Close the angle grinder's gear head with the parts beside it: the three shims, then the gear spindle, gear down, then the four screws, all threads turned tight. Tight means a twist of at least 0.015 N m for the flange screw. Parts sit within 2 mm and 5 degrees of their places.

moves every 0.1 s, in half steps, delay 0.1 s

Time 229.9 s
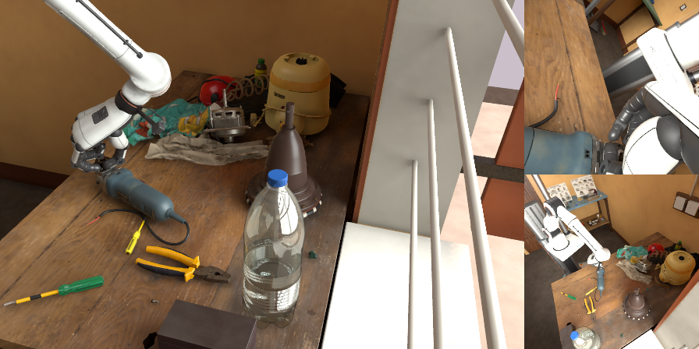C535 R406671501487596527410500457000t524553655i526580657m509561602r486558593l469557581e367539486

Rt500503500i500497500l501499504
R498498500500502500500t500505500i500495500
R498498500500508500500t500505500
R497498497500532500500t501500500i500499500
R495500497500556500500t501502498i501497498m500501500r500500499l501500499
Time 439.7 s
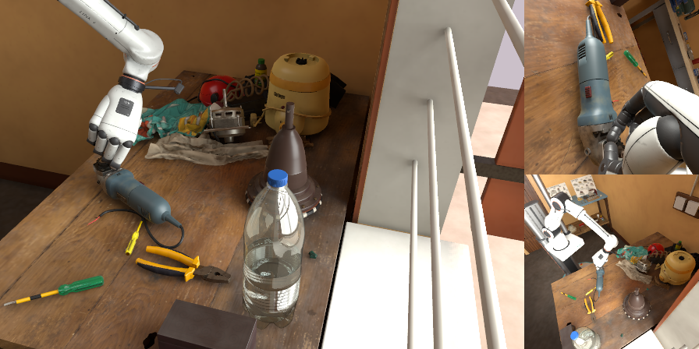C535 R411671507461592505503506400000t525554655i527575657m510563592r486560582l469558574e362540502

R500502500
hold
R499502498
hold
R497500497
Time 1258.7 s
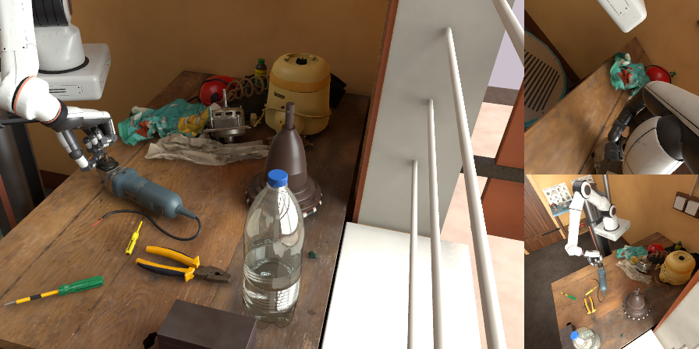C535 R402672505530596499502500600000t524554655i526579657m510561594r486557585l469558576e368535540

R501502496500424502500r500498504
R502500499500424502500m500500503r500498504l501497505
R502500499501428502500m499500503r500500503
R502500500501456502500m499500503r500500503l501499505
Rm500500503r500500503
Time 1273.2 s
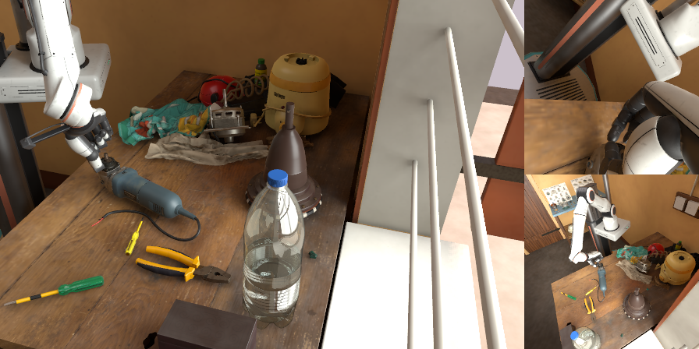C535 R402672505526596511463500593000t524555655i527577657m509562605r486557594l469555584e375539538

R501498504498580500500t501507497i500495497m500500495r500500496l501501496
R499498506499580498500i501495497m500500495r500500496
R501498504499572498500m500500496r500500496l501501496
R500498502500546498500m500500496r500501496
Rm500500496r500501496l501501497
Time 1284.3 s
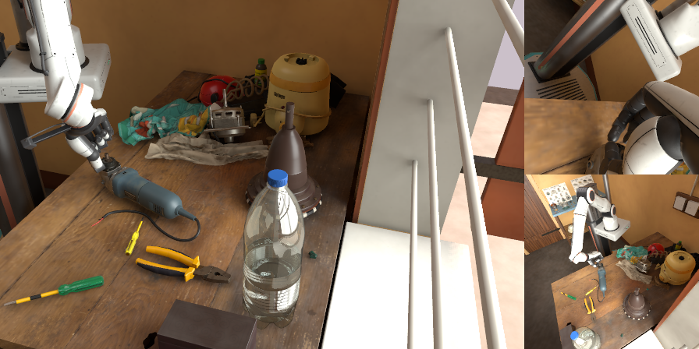C535 R402672505526596511462500593000t524555655i526578657m509561605r486557593l469556584e375539538

R499498504499580498500t501506497i501495497m500500495r499500496l501501496
R499498504499580498500r500500496
R501496506500574498500m500500495r500500496l501501496
R501496502500544498500m500500496r500501496
Rm500500496r500501496l501501497
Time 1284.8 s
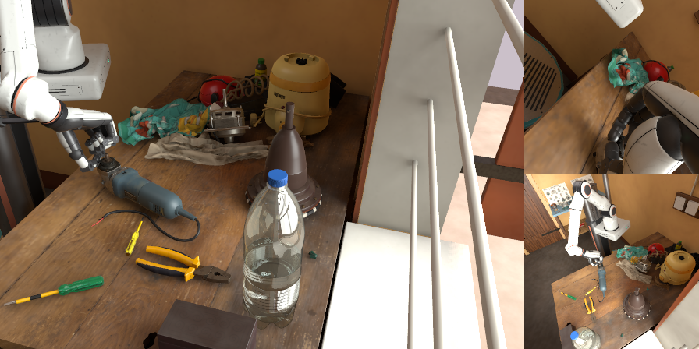C535 R402672505527596493527500596000t524556655i526578657m509562598r486557587l470557578e365532542

Rm500500496r500501496l500501497
Rm500500496r500501496l500501497
Rt501504498i501496498
R502498500t500501499i500499499m500500501r500500501l501500501
R502498500500490500500t500499500i500501500m500500503r500499503
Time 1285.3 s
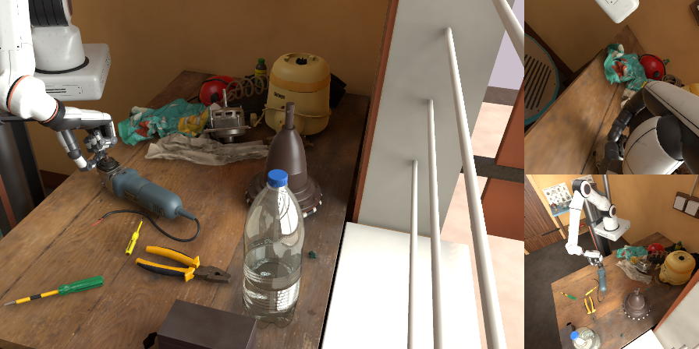C535 R402672505528596492527500596000t525556655i527578657m509562593r486558583l470558575e365532542

R502498499500464500500t500498500l500499502
R500500498500436500500i500502500r500500501
R500500498500422500500t500498500m500500503r500500503l500499502
R500500498500420502500m500500507l500499502
R500502498500420502500i499500500m500500507r500500503l500500502
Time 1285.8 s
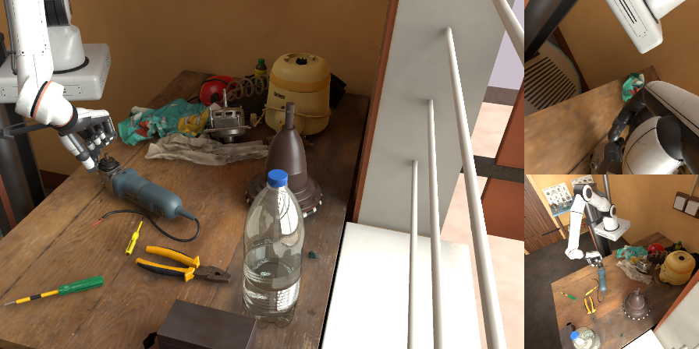C535 R402672505529595508472500596000t524553655i526580657m509561599r486557587l469557578e373538539

R502500499500424502500m500499504r499500503l500500502
R502500500500454502500m500500503l500500502
R501500502499482504500r500500503l500500502
Rm500501502r500500503l501500502
Rr500500503l501500502
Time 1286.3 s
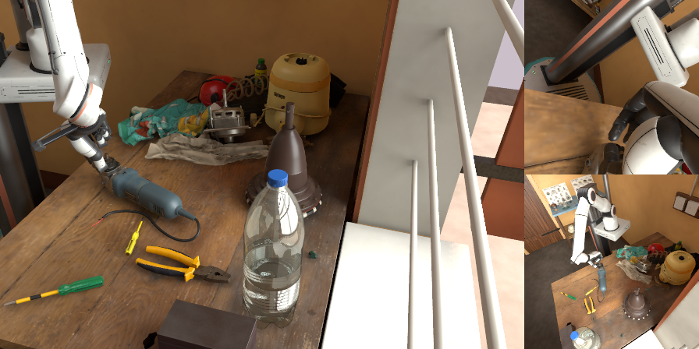C535 R402672505523596517439500579000t524553654i526580657m509561605r486557592l469557582e379540539

Rl501500502
Rt500503500i500497500l501499502
R498498501500502500500t500505500i501495500
R498498501500510500500i501495500l500499501
R500498502500534500500t500499500i500500499
R499500504500560500500t500501499i500497498m500500499r500500499
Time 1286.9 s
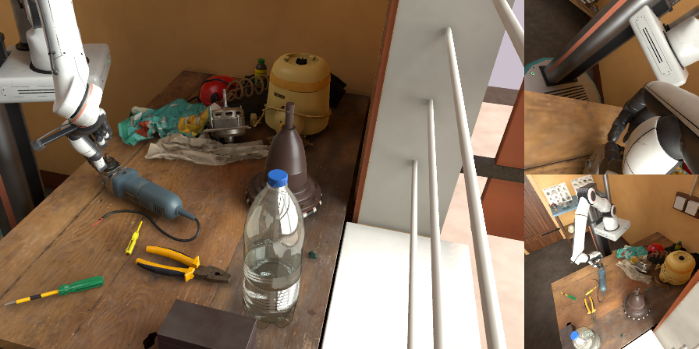C535 R402672505523596516445500583000t524556655i526578658m509561605r486557594l470555584e378540538

R499498504500572498500t501503498i501495497m500500496r500500496l501501497
R499498506499576498500t501505497i501493497m500499495l501501496
R499498506499576498500m500500495r500500496
R499498504500570498500t501506497m500500495r500500496l501501496
R500498502500544498500m500500496r500500496
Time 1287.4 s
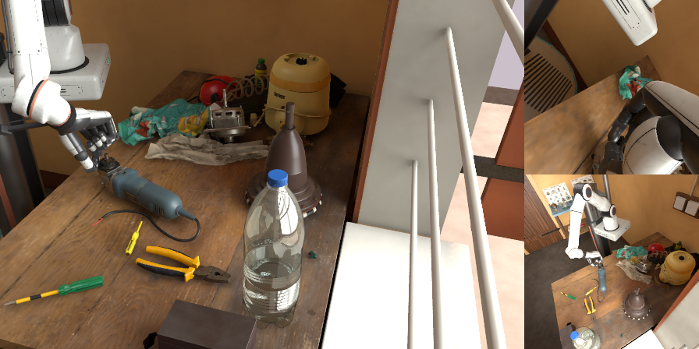C535 R402672505528596497510500600000t524555655i526577657m509561599r486557589l470556580e366534541

Rm500500496r500501496l501501497
Rm500500496r500501496l500501497
Ri501495497m500500496r500501496l500501497
Rm500501496r500501496l500501497
hold
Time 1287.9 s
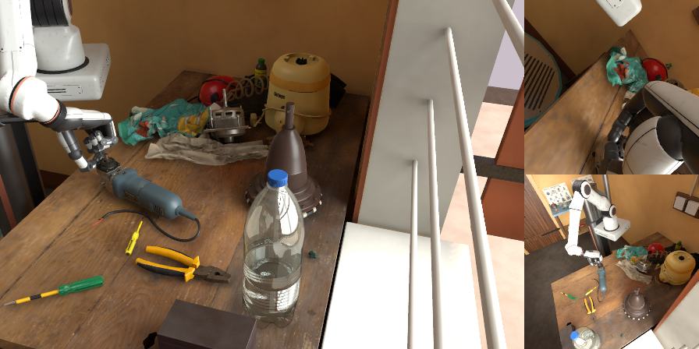C535 R402672504528596494523500597000t524555655i526577657m510562592r486558583l470558575e365533541

Rt501505498i501496498
Rt500502499i500499499m500500501r500500501
R501498502500492500500t500499500i500501500m500499502l500500501
R500498500500466500500t500498500
R500498500500440500500i500502500
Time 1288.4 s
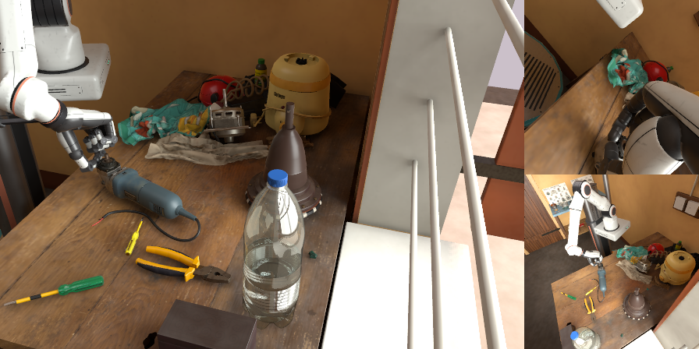C535 R402672504529596497512500599000t524554655i526578657m510562592r486558582l469559574e367534540

R500500498500426500500m500500503r500499503l500499502
R500502498500424502500r500497504l500500504
R500502498500422502500i500501500m499500509r499499508l501498507
R502500499500428502500l500499504
R502500499500456502500m500500507r500501505l500500502
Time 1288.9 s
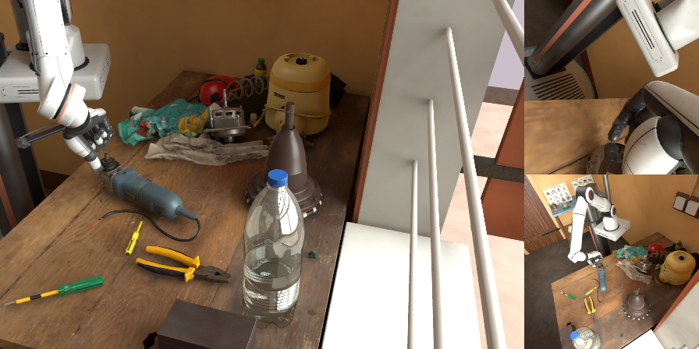C535 R402672505525595516445501583000t524553655i526580657m509561601r486556590l469557581e378540539

Rr500500503l500500502
R500500502500498502500m500501503r500500503
hold
Rt500503500i500497500l501499502
R500498502500502500500t500505500i500495500
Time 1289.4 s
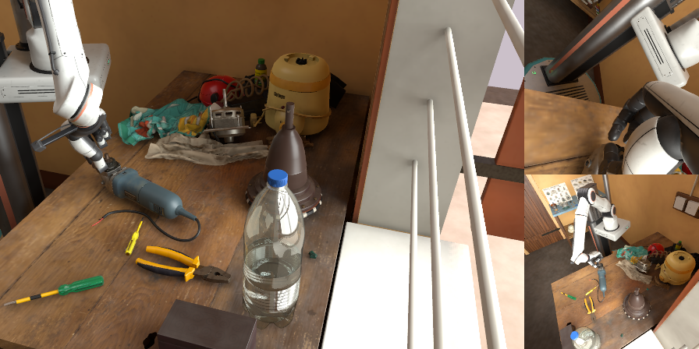C535 R402672505523596518439500579000t525554655i526580657m509562605r486557594l469557583e379540539

R500498502500508500500i500495500m500500501
R497500503500532500500t500500499i500499499
R499500506500558500500t500502498i500498498m500500499r500501498l500500499
R499500506500570500500t501504497i501496497m500500495r500500496l500500496
R499498506500572500500t501506497i501495497r500500496l501501496
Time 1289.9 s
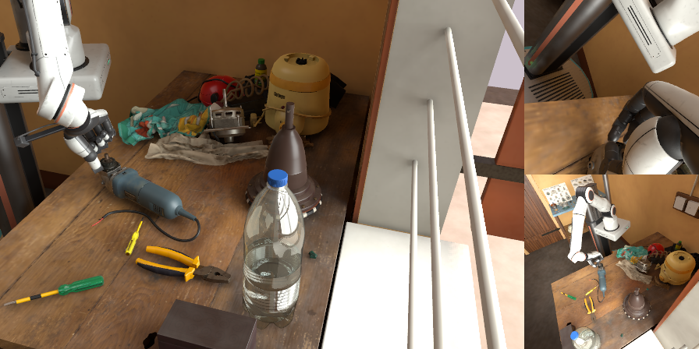C535 R402672505527596508472500596000t524555654i526578656m509562603r486557592l469556583e373538538

R499498504498574500500m500500495r500500496l501501496
R499498504499568498500m500500496r500500496l501501497
R499498504500542498500m500500496r500501496l501501497
R500498502500514498500m500500496r500501496l500501497
Rm500500496r500501496l500501497
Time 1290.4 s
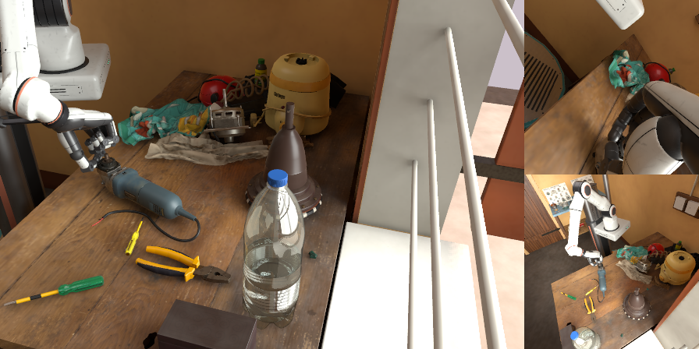C535 R402672504528596495519500598000t524555654i526578656m509562596r486558585l470558577e366533541

Rt501504498i501497498m500500496r500501496l500501497
R500498502t500502499i500498499
R500498502500498500500t500501500i500499500m500500501r500500501l500500501
R500498502500492500500t500499500i500501500m500500503r500499503
R500498500498468500500t500498500
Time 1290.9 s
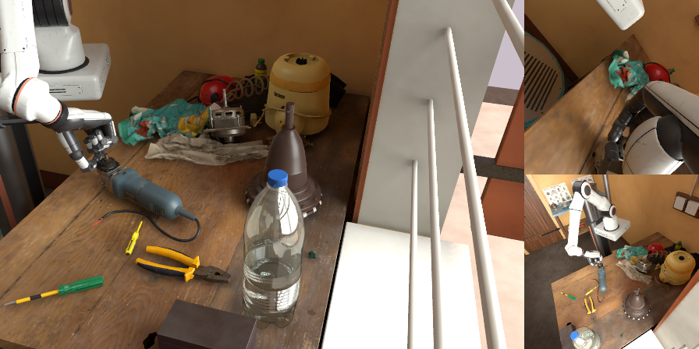C535 R402672504528596496516500599000t524555655i526578656m509562594r486558584l469559575e366534541

R500500500500442500500i500502500l500499501
R500500498500432500500m500500503r500500503l500499502
R500500498500428500500r500500506
R502500499500428502500m500500503r499500506l500500502
R502500499500432502500m499500503r499501504l500500502
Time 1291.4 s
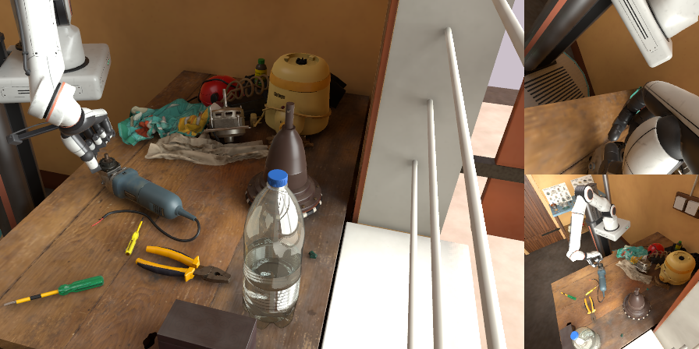C535 R402672505527595513456501590000t524553655i526580657m509562598r486557590l469558578e376539538

R502500499500456502500m499500503r500500503l500500502
Rm500500503l500500502
Rm500500503l500500502
Rm500500503r500500501l500500502
Rm500500503l501500502
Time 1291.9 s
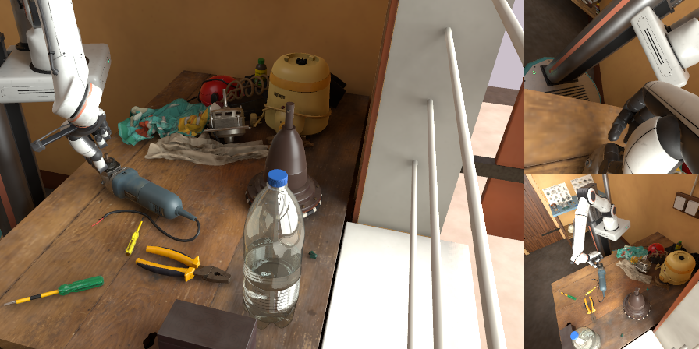C535 R402672505523596517440500580000t524553655i526580657m509561603r486557593l469558581e379540539

Rm500501503
Rt500503500i500497500l501498503
R500498502500502500500t500505500i500495500
R500498502500508500500i500495500
R499498504500532500500t500500499i500499500
R499500506500558500500t501502498i501497498m500500499r500500499l500500499
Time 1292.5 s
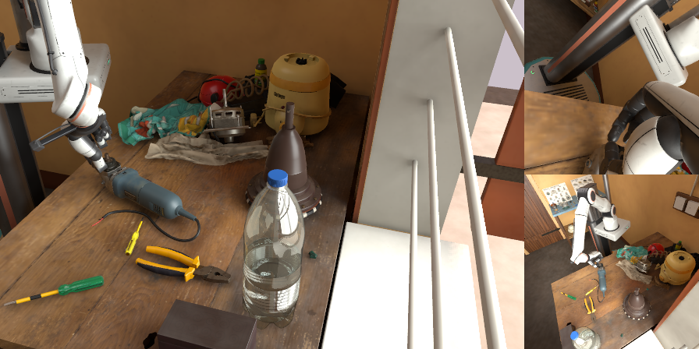C535 R402672505524596516444500583000t524556655i526578658m509562605r486557594l470556585e378540538

R499500506500570500500t501504497i501495497m500500495r500500496l501500496
R499498506500572500500t501506497i501494497l501501496
R499498506500574498500m500500495r500500496l501501496
R499498504499566498500m500500496r500500496l501501496
R500498502499542498500t502507497m500500496r500500496
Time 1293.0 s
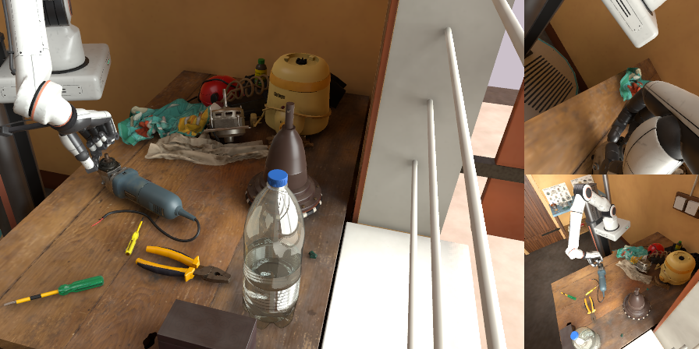C535 R402672505528596498507500600000t523555655i527577657m509562599r486557589l470557580e367534541

R500498502500514498500m500500496r499501496l500501497
Rm500500496r499501496l500501497
Rm500500496r500501496l500501497
Rt502505498i501496498
R500498502498498500500t501502499i500499499m500500501r500500501l500500501
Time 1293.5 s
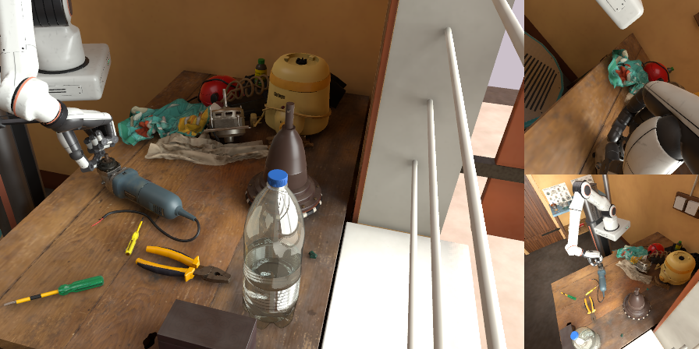C535 R402672505528596495519499598000t523555655i527577657m509562593r486558582l470558575e366533541

R502498500498492500500t500499500i500501500m500500503r500499503
R500498500500468500500t500498500r500500502
R500500500500442500500t500497500i500502500
R500500498500430500500t500499500i499502500m500500503r500499503l501498503
R502500499501426502500t501500500m500498505r500499503l501498504
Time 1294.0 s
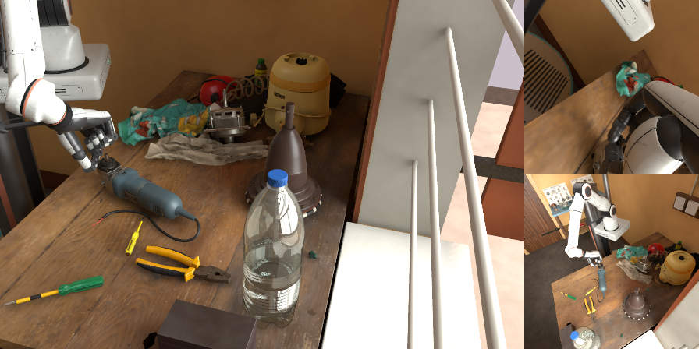C535 R402672505530595503489500599000t523553655i527579657m509562595r486558585l469558576e371537539

R502500499501426502500m500498506r500500503l501498504
R502502499500432502500m500499505r500500503l501498504
R500500500500458502500r500500503l500500503
R500500502500486502500m499501503r499500503l500500503
Rr499500503
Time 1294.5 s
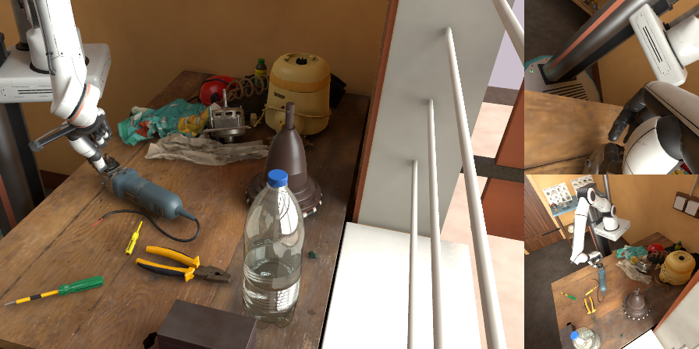C535 R402672505524596518440500580000t524553655i526580657m509560602r486557590l470555582e379540539

Rm500501502l500500502
Rt500503500i500497500m500501502r500501502
R500498502500502500500t500505500i501495500
R500498502500510500500t500505500i501494500
R499500504500534502500t500500499i500499499
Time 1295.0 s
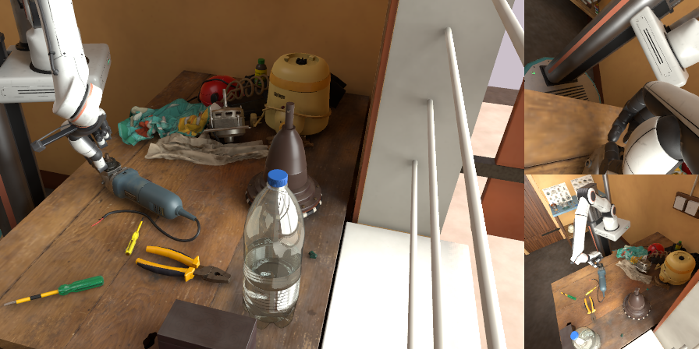C535 R402672505524596517442500581000t524556656i526577658m509561605r486557594l470555585e379540539

R499500506500558500500t500502497i500497497m500500498r500500498l501500498
R499500506498570500500t501505496i501495496m500499495r500500496l501501496
R499498504498572500500r500500496
R499498504500574498500m500500495r500500496l501501496
R499498504500568498500m500500495r500500496l501501496
